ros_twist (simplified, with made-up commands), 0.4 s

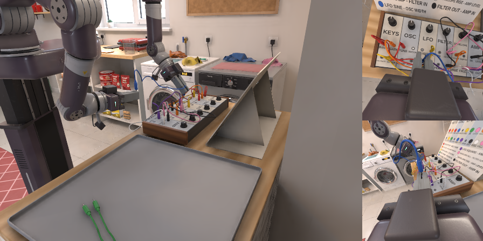R 356 -65 1023, 56 82 -10, 83 -56 -1, 2. L 501 166 972, 60 -25 -76, -39 -92 -1, 10. Base. Camera 655 -825 1286, -16 89 -42, 99 16 -3

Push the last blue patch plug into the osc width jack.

right_twist: {linear: {x: 0.000, y: 0.000, z: 0.000}, angular: {x: 0.00, y: 0.00, z: 0.00}}
right_gripper: {position: 0.000}
left_twist: {linear: {x: -0.001, y: -0.003, z: -0.058}, angular: {x: 0.00, y: 0.00, z: 0.00}}
left_gripper: {position: 0.000}
cmd_vel: {linear: {x: 0.000, y: 0.000}, angular: {z: 0.000}}
